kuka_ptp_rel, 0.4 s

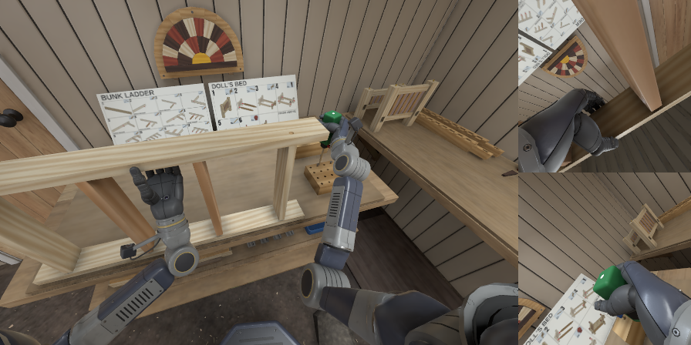R joints -13 33 31 93 13 -35 58, 686 -256 1069, 85 52 -5, 53 -85 6, 1, tips 14 27 127, 23 48 113, 4 38 106, -12 47 117, -34 84 110. L joints 77 35 -118 113 66 70 112, 403 207 1155, 0 2 100, -97 -22 1, 63, tips 15 -9 124, 21 -87 125, 4 -87 126, -12 -87 122, -27 -80 109. Torso joints 532. Base. Head -4 45. Camera 113 -5 1395, 71 -5 -71, -7 -100 0

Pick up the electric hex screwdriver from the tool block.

R: PTP_REL {A1 -0.45, A2 0.55, A3 0.18, A4 0.21, A5 -0.98, A6 -0.49, A7 0.57}
R: GRIP(0.0)
L: PTP_REL {A1 0.06, A2 0.03, A3 -0.07, A4 0.05, A5 0.00, A6 0.03, A7 0.00}
L: GRIP(47.8)
